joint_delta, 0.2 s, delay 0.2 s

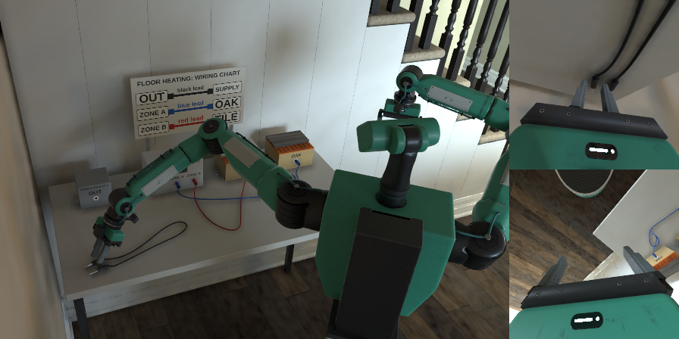R joints 120 17 -89 93 -60 98 -102, 501 6 393, 0 0 -100, 0 100 0, 110. L joints 97 51 110 91 -100 -34 9, -23 860 28, -42 28 -87, -56 -83 0, 27. Torso joints 608. Base. Camera -1062 94 1226, 80 20 -56, 28 -96 6

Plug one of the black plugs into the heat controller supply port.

L499508518493496517502500 B500500500
